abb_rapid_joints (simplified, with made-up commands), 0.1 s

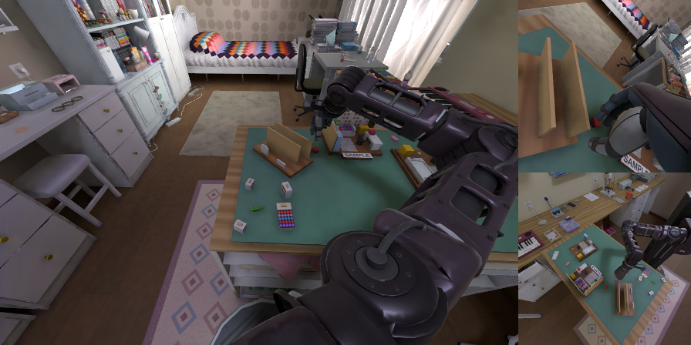R joints 69 99 -58 108 70 -79 53, 382 -502 144, -5 4 -100, 74 -67 -6, 22, tips 12 22 104, 20 56 105, 5 57 105, -8 34 55, -18 33 50. Torso joints 534. Base. Head -38 46. Camera 113 -53 471, 55 -43 -72, -62 -79 0
MoveAbsJ [69.0,98.9,-58.2,108.2,69.6,-79.2,52.8], v10, fine, tool0;
g_MoveTo 22.0;
Set_thumb [12.5,22.0,104.3];
Set_index [20.1,56.4,105.2];
Set_middle [5.1,56.7,105.4];
Set_ring [-8.2,33.6,55.2];
Set_little [-18.0,32.5,49.8];
Set_torso [534.2];
Set_base [0.0,0.0,0.0];
Set_head [-38.1,46.0];

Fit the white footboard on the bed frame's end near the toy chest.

MoveAbsJ [68.7,99.5,-58.7,108.6,71.7,-75.1,45.4], v40, fine, tool0;
Set_thumb [12.6,22.0,104.3];
Set_index [20.3,57.1,105.6];
Set_middle [5.0,57.3,105.3];
Set_ring [-8.4,33.6,56.1];
Set_little [-17.7,32.6,50.5];
